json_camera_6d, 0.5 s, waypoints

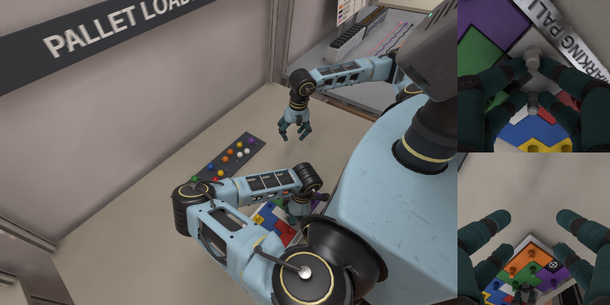R 242 -69 876, 8 65 76, 100 -4 -8, 40, tips 19 -28 131, 19 28 131, -19 28 131, -19 -28 131. L 221 213 785, 7 65 76, 2 76 -65, 6, tips 18 10 131, 19 -12 131, -19 -13 131, -19 12 131. Base. Camera 1651, -8 -64 -76
{"right": {"position": [0.242, -0.069, 0.876], "rotation": [0.020, -0.760, 0.649, 0.996, -0.037, -0.075], "gripper": 0.040, "thumb": [0.019, -0.028, 0.131], "index": [0.019, 0.028, 0.131], "middle": [-0.019, 0.028, 0.131], "ring": [-0.019, -0.028, 0.131]}, "left": {"position": [0.221, 0.213, 0.785], "rotation": [0.997, -0.065, -0.041, 0.023, 0.760, -0.650], "gripper": 0.006, "thumb": [0.018, 0.010, 0.131], "index": [0.019, -0.012, 0.131], "middle": [-0.019, -0.013, 0.131], "ring": [-0.019, 0.012, 0.131]}, "base": [0.000, 0.000, 0.000]}

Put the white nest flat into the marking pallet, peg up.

{"right": {"position": [0.241, -0.069, 0.876], "rotation": [0.020, -0.761, 0.649, 0.996, -0.038, -0.075], "gripper": 0.040, "thumb": [0.019, -0.028, 0.131], "index": [0.019, 0.028, 0.131], "middle": [-0.019, 0.028, 0.131], "ring": [-0.019, -0.028, 0.131]}, "left": {"position": [0.221, 0.213, 0.786], "rotation": [0.997, -0.064, -0.040, 0.023, 0.760, -0.650], "gripper": 0.028, "thumb": [0.018, 0.023, 0.131], "index": [0.019, -0.021, 0.131], "middle": [-0.019, -0.021, 0.131], "ring": [-0.019, 0.020, 0.131]}, "base": [0.000, 0.000, 0.000]}
